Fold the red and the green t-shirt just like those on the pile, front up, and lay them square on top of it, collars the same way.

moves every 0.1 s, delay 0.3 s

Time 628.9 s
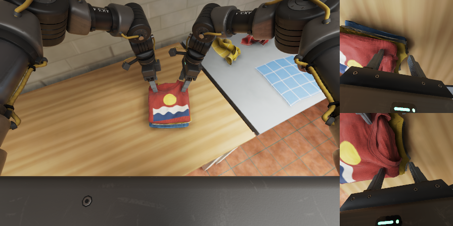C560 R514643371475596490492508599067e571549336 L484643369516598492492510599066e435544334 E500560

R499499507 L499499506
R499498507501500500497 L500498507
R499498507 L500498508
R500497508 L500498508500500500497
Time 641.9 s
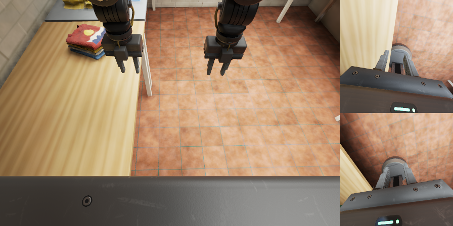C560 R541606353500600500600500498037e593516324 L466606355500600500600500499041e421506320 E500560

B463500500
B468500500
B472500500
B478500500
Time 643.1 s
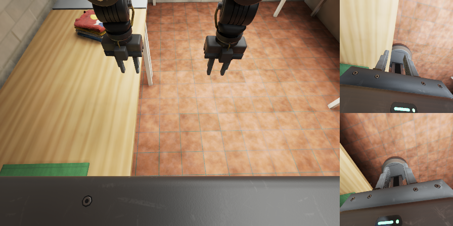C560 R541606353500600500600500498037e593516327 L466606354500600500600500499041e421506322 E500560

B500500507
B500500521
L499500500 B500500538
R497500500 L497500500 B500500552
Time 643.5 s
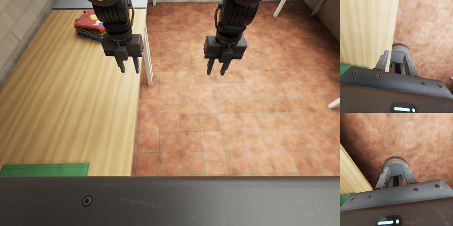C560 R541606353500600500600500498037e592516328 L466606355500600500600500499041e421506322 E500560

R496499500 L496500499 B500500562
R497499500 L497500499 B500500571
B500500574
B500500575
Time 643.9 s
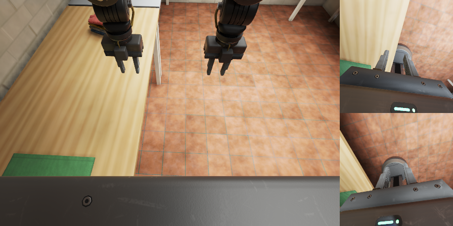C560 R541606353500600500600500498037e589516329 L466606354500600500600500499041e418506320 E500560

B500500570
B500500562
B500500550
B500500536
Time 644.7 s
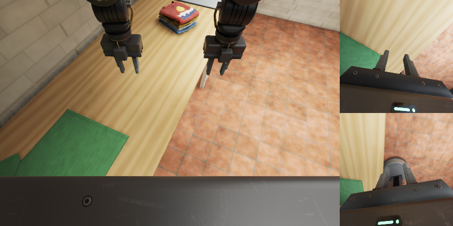C560 R541606354500600500600500498037e592516328 L466606354500600500600500499041e421506322 E500560

B500500505
B500500507
L498500500 B500500508
B500500509
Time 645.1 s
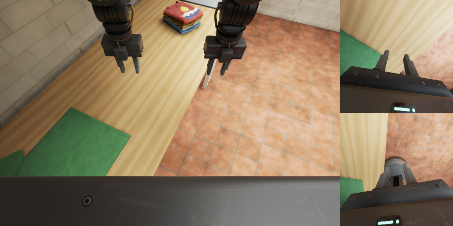C560 R541606353500600500600500498037e592516327 L466606354500600500600500498041e420506322 E500560

B500500510
B500500512
B500500513
B500500515
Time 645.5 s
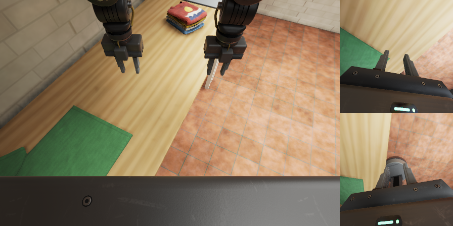C560 R541606353500600500600500498037e592516327 L466606354500600500600500499041e421506322 E500560

B500500515
B500500516
B500500516
B500500518
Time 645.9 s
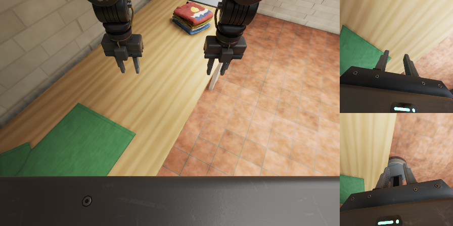C560 R541606353500600500600500498037e592516328 L466606354500600500600500499041e420506322 E500560

B500500518
B500500518
B500500518
B500500519
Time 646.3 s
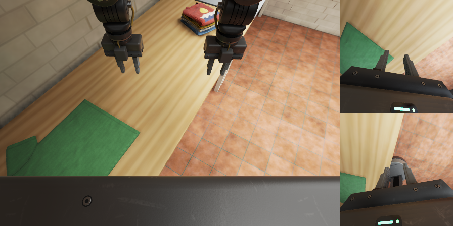C560 R541606353500600500600500498037e592516328 L466606354500600500600500499041e420506322 E500560

B500500519
B500500519
B500500518
B500500517
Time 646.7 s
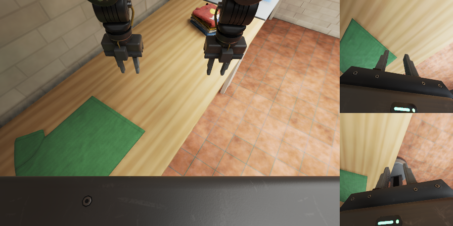C560 R541606353500600500600500498037e592516328 L466606354500600500600500499041e420506322 E500560

B500500516
B500500516
B500500515
B500500514
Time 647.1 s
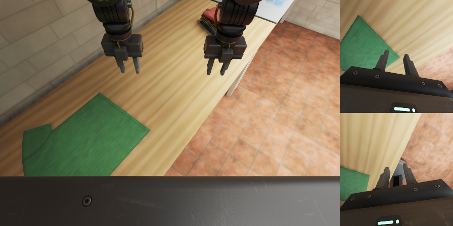C560 R541606353500600500600500498037e592516328 L466606354500600500600500499041e421506322 E500560

B500500513
B500500512
B500500510
B500500509
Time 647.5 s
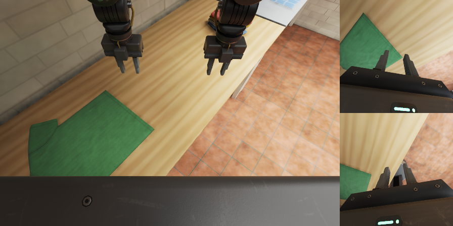C560 R541606353500600500600500498037e592516328 L466606354500600500600500499041e421506322 E500560

B500500508
B500500506
B500500504
B500500503
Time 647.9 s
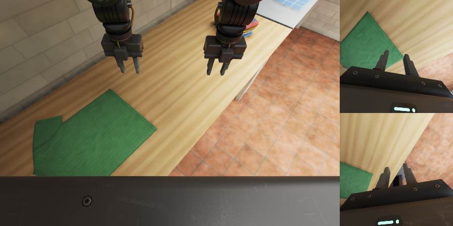C560 R541606353500600500600500498037e592516327 L466606354500600500600500499041e421506322 E500560

hold
hold
hold
hold
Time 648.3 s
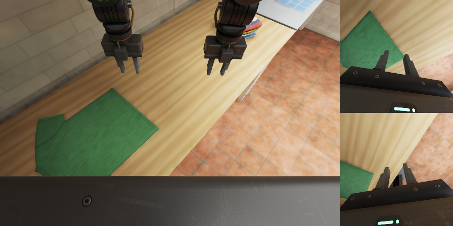C560 R541606353500600500600500498037e593516327 L466606354500600500600500499041e421506322 E500560

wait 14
B500500498
B500500489
B500500475
R502500500 L502500500 B500500460
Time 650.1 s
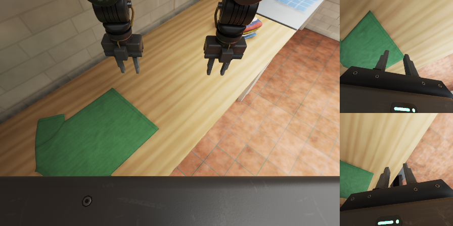C560 R541606353500600500600500498037e593516327 L466606354500600500600500499041e421506322 E500560

B500500448
R503500499 B500500438
R502500499 L502499500 B500500430
B500500424
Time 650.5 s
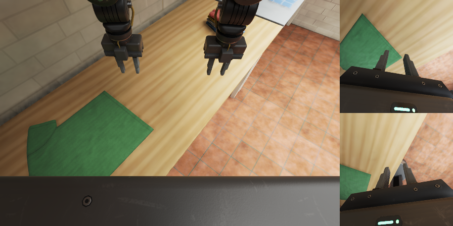C560 R541606353500600500600500498037e593516327 L466606354500600500600500499041e422506322 E500560

B500500422
B500500422
B500500424
B500500428
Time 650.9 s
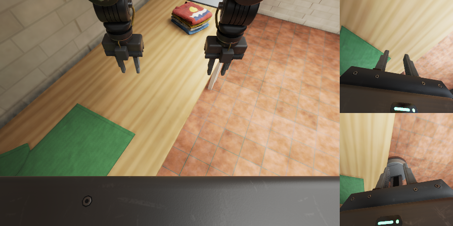C560 R541606353500600500600500498037e593516327 L466606355500600500600500498041e422506322 E500560

B500500436
B500500446
B500500458
B500500470
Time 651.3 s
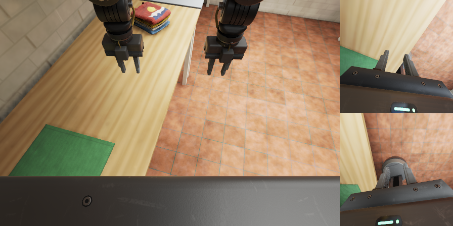C560 R541606353500600500600500498037e593516327 L466606355500600499600500498041e421506322 E500560

R498499500 L498500499 B500500485
R497499500 L497500499 B505500496
B517500500
B529500500
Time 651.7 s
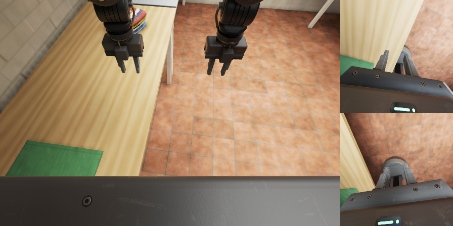C560 R541606353500600500600500498037e593516327 L466606354500600500600500498041e421506322 E500560

B532500500
B522500500
R501501500 B509500502
B501500507
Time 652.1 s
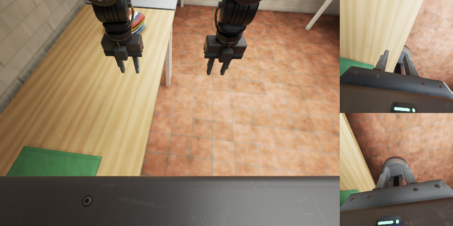C560 R541606353500600500600500498037e593516327 L466606354500600500600500499041e421506322 E500560

B499500516
B499500525
R498499498 B499500533
L498504507 B500500540
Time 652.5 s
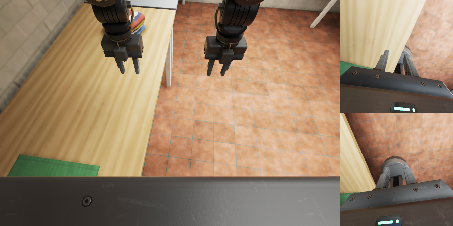C560 R541606351500600500600500498037e593516324 L466606352500600499600500498041e420505319 E500560

B500500547
B500500555
R498497496 B500500562
L498496493 B500500567
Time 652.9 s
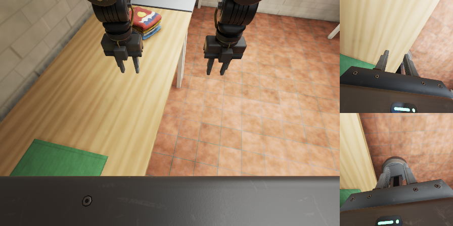C560 R541606353500600500600500498037e592516326 L465606354500600499600500499041e421506321 E500560

R498498498 L498499497 B500500572
B500500576
B500500580
B500500583
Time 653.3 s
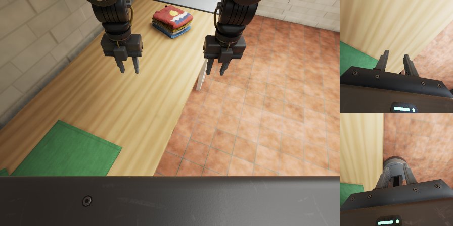C560 R541605354500600500600500498037e593516328 L465605355500600500600500499041e421506323 E500560

B500500586
R498498498 B500500587
B500500587
B500500586
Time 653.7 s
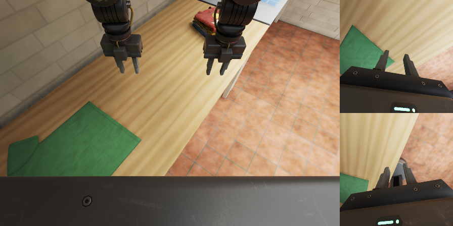C560 R540606353500600500600500498037e592516327 L465606354500600499600500499041e420506322 E500560

B500500586
B500500584
B500500582
B500500578
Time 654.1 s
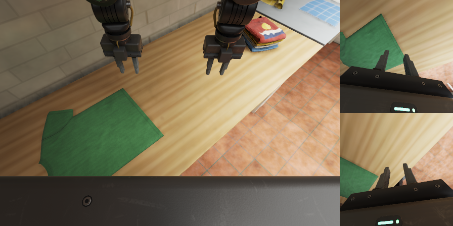C560 R540606353500600500600500498037e592516327 L465606354500600499600500499041e420506322 E500560

B500500574
B500500568
B500500562
B500500556
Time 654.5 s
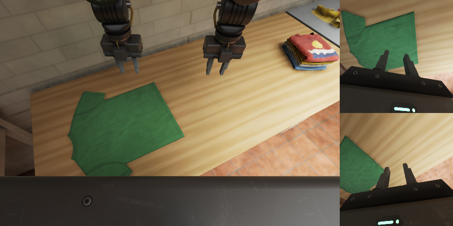C560 R540606354500600500600500498037e592516327 L465606354500600500600500499041e421506322 E500560

R501500499 B500500549
L501500500 B500500542
B500500534
B500500526
